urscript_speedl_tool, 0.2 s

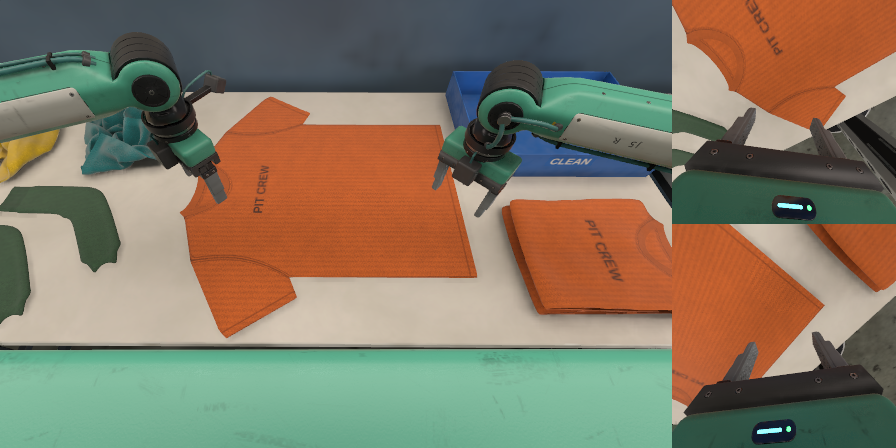R 228 478 366, 0 100 -1, 72 -1 -69, 81. L -235 446 374, 0 100 0, 73 0 -69, 81. Base. Head 0 57. Camera 669, 0 84 54, 100 0 0

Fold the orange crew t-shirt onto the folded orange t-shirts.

speedl(in_tool([0.050, 0.020, 0.106, -0.01, -0.01, 0.65]), a=5) # right
rq_move(77) # right
speedl(in_tool([-0.039, -0.067, 0.126, -0.02, 0.01, 0.69]), a=5) # left
rq_move(77) # left
set_base([0.000, 0.000, 0.00])
set_head([0.00, 0.00])
